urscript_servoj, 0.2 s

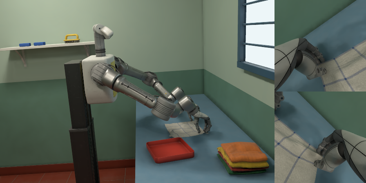R joints 55 35 -80 96 24 -61 75, 671 -50 822, 0 0 -100, 97 23 0, 25, tips 15 31 134, 25 72 135, 6 72 135, -11 70 131. L joints 51 46 -77 103 22 -70 91, 664 174 824, 0 0 -100, -99 -15 0, 19, tips 16 -33 134, 25 -68 135, 7 -70 135, -11 -70 132. Torso joints 763. Base. Camera 297 -1704 1482, -2 98 -22, 100 0 -7
servoj([0.9637, 0.6119, -1.3881, 1.6776, 0.4248, -1.0642, 1.3130]) # right
rq_move(194) # right
set_thumb([0.015, 0.031, 0.134]) # right
set_index([0.025, 0.072, 0.135]) # right
set_middle([0.006, 0.072, 0.135]) # right
set_ring([-0.011, 0.070, 0.131]) # right
servoj([0.8841, 0.7975, -1.3510, 1.7925, 0.3811, -1.2214, 1.5807]) # left
rq_move(207) # left
set_thumb([0.016, -0.033, 0.134]) # left
set_index([0.025, -0.068, 0.135]) # left
set_middle([0.007, -0.070, 0.135]) # left
set_ring([-0.011, -0.070, 0.132]) # left
set_torso([0.763])
set_base([0.000, 0.000, 0.0000])

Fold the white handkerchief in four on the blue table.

servoj([0.9659, 0.6111, -1.3870, 1.6759, 0.4277, -1.0641, 1.3113]) # right
rq_move(183) # right
set_thumb([0.014, 0.028, 0.134]) # right
set_index([0.025, 0.073, 0.135]) # right
set_middle([0.006, 0.074, 0.135]) # right
set_ring([-0.011, 0.074, 0.131]) # right
servoj([0.8903, 0.8017, -1.3457, 1.8040, 0.3910, -1.2316, 1.5770]) # left
rq_move(185) # left
set_thumb([0.015, -0.028, 0.134]) # left
set_index([0.025, -0.073, 0.136]) # left
set_middle([0.006, -0.073, 0.135]) # left
set_ring([-0.011, -0.073, 0.132]) # left
set_base([0.000, 0.000, 0.0002])
